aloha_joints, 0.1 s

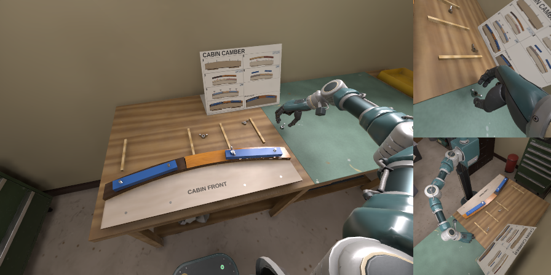R joints 73 66 -86 49 129 -61 -74, 572 -504 41, 1 1 -100, 74 67 1, 36, tips 15 21 124, 24 72 125, 6 73 125, -10 40 66, -21 39 60. Torso joints 714. Base. Head -13 50. Camera 129 -24 571, 63 -14 -76, -23 -97 0
[1.277, 1.155, -1.503, 0.853, 2.259, -1.071, -1.283, 0.37, 0.015, 0.021, 0.124, 0.024, 0.072, 0.125, 0.006, 0.073, 0.125, -0.010, 0.040, 0.066, -0.021, 0.039, 0.060, 0.714, 0.000, 0.000, 0.000, -0.228, 0.868]

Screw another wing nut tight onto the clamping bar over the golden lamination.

[1.265, 1.160, -1.504, 0.867, 2.260, -1.042, -1.262, 0.34, 0.015, 0.024, 0.124, 0.024, 0.069, 0.125, 0.006, 0.069, 0.125, -0.010, 0.040, 0.066, -0.021, 0.039, 0.059, 0.713, 0.000, 0.000, 0.000, -0.228, 0.868]
